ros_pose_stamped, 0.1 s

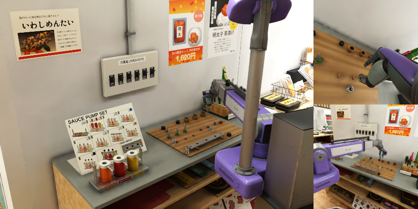R 711 -99 154, 0 0 -100, 100 -10 0, 11, tips 16 26 122, 15 69 123, 6 36 87, -9 31 78, -18 32 70. Base. Camera -939 933 925, 86 -35 -36, -38 -92 0
pose: {position: {x: 0.7110, y: -0.0990, z: 0.1544}, orientation: {x: -0.741, y: -0.671, z: 0.000, w: 0.003}}
gripper: {position: 0.0115}
thumb: {thumb_x: 0.0156, thumb_y: 0.0260, thumb_z: 0.1218}
index: {index_x: 0.0153, index_y: 0.0691, index_z: 0.1230}
middle: {middle_x: 0.0059, middle_y: 0.0360, middle_z: 0.0867}
ring: {ring_x: -0.0088, ring_y: 0.0314, ring_z: 0.0784}
little: {little_x: -0.0184, little_y: 0.0320, little_z: 0.0703}
base: {forward: 0.0000, left: 0.0000, turn_left: 0.000}

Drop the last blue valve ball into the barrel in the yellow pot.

pose: {position: {x: 0.7283, y: -0.1529, z: 0.1326}, orientation: {x: -0.775, y: -0.632, z: -0.002, w: -0.001}}
gripper: {position: 0.0109}
thumb: {thumb_x: 0.0155, thumb_y: 0.0262, thumb_z: 0.1218}
index: {index_x: 0.0153, index_y: 0.0689, index_z: 0.1231}
middle: {middle_x: 0.0059, middle_y: 0.0359, middle_z: 0.0862}
ring: {ring_x: -0.0091, ring_y: 0.0312, ring_z: 0.0771}
little: {little_x: -0.0174, little_y: 0.0324, little_z: 0.0700}
base: {forward: 0.0001, left: -0.0001, turn_left: 0.000}
